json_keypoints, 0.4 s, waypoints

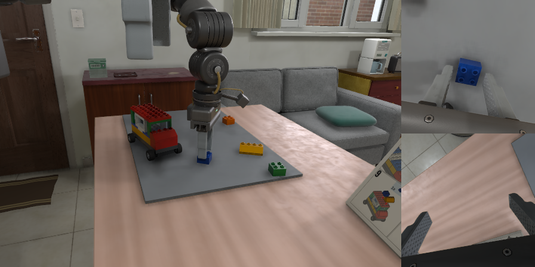R 457 -74 1162, 0 0 -100, 0 100 0, 110. L 517 279 872, 0 0 -100, -26 -97 0, 44. Base. Camera 510 -375 1184, -1 92 -38, 100 2 2
{"right": {"points": [456.6, -74.2, 1281.7, 456.6, -139.2, 1161.7, 456.6, -9.2, 1161.7]}, "left": {"points": [517.2, 279.3, 991.7, 508.7, 248.5, 871.7, 525.0, 310.0, 871.6]}, "base": [0.0, 0.0, 0.000]}

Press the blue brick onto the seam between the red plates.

{"right": {"points": [456.7, -74.4, 1281.5, 456.7, -139.4, 1161.5, 456.7, -9.4, 1161.6]}, "left": {"points": [516.9, 279.5, 981.5, 511.9, 260.7, 861.5, 522.1, 297.9, 861.5]}, "base": [-0.1, 0.0, 0.000]}
